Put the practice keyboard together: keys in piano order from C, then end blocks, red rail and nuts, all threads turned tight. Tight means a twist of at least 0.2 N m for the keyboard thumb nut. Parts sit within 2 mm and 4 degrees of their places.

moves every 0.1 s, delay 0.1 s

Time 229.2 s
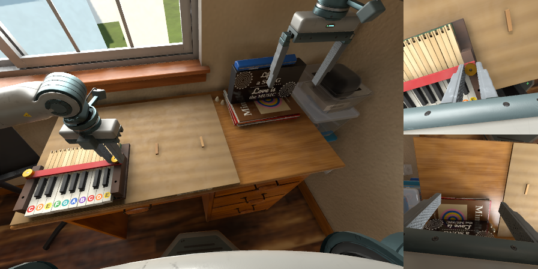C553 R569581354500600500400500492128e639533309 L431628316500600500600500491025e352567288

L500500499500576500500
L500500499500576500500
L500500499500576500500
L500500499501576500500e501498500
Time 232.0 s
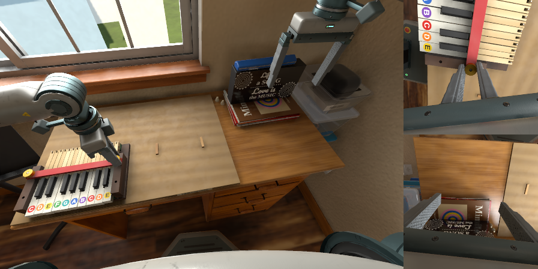C553 R569582354500600500400500492128e639533309 L431628317500600500453500589025e352564288

L501500499500452500510e500498501
L501500499500433500507
L500499499500427500500
L500499499500425500500
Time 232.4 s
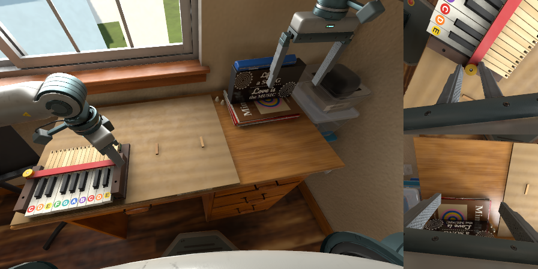C553 R569582354500600500400500492128e639533309 L432629316500600500417500555032e352563288

L499499499501425500500
L500499499501424500500e500503500
L500499500501424499500
L500499500500424499500
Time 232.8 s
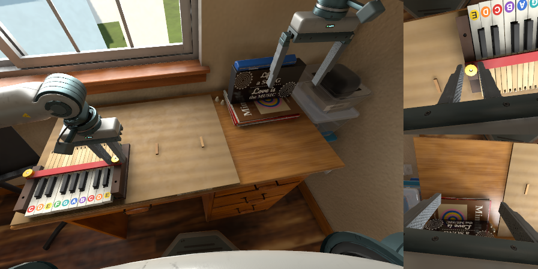C553 R569582354500600500400500492128e639533309 L432629316500600501403500475032e352565288

L500500499500424499500e500501500
L500499499500424500500
L500499499500424500500
L500499499500424500500
